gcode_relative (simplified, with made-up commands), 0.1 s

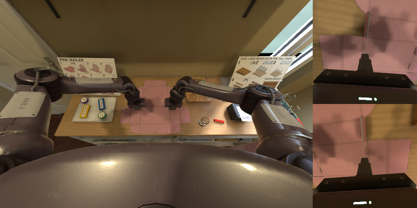R 475 -102 75, 10 8 -99, 0 -100 -8, 0. L 474 121 75, 10 -8 -99, 2 -100 8, 0. Base. Head 0 60. Camera 122 0 761, 49 0 -87, 0 -100 0

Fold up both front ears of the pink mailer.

T1 G91 G1 X-17.2 Y-12.7 Z-5.1 A-2.1 B0.7 C0.0 S0.0
T2 G91 G1 X-17.3 Y12.4 Z-5.7 A1.9 B0.8 C0.1 S0.1
